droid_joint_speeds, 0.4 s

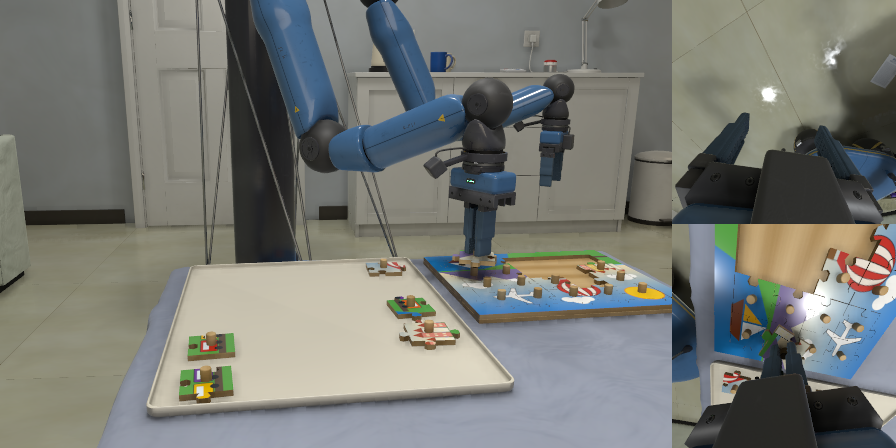R joints 5 15 97 0 -112 -71, 517 -255 62, 0 -1 -100, 91 -41 0, 11. L joints 28 17 97 0 -113 -28, 473 428 72, 0 0 -100, 0 -100 0, 94. Torso joints 327. Base. Camera 811 -1152 322, -51 82 -24, 85 53 0

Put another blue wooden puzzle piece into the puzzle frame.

[-0.33, 0.43, -0.71, 0.00, 0.30, -0.38, 1.00, 0.00, 0.00, 0.00, 0.00, 0.00, 0.00, 0.00, 0.000, 0.000, 0.000, 0.000]
